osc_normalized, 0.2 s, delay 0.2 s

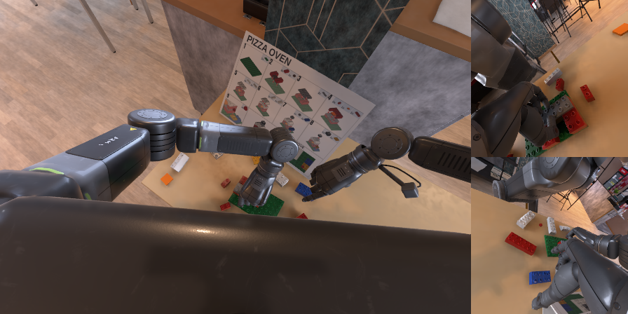R 225 -234 95, 0 0 -100, -50 86 0, 71, tips 15 -13 123, 15 104 124, 6 44 74, -10 40 66, -22 39 59. L 210 -25 32, -3 1 -100, 88 -48 -3, 8, tips 18 -29 106, 18 -61 108, 6 -44 69, -10 -40 61, -21 -40 55. Base. Head 5 66. Camera 55 3 692, 39 4 -92, 9 -100 0

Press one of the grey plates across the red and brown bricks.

[0.000, 0.000, 0.000, 0.000, 0.000, 0.000, -0.49, 0.000, 0.000, 0.000, 0.000, 0.000, 0.000, 0.000, 0.000, 0.000, 0.000, 0.000, 0.000, 0.000, 0.000, 0.000, -0.003, 0.002, -0.008, 0.000, 0.000, 0.000, 0.89, 0.000, 0.000, 0.000, 0.005, 0.007, -0.006, 0.000, 0.000, -0.006, -0.006, -0.006, -0.004, -0.002, -0.003, -0.006, 0.000, 0.000, 0.000, 0.000, 0.000]
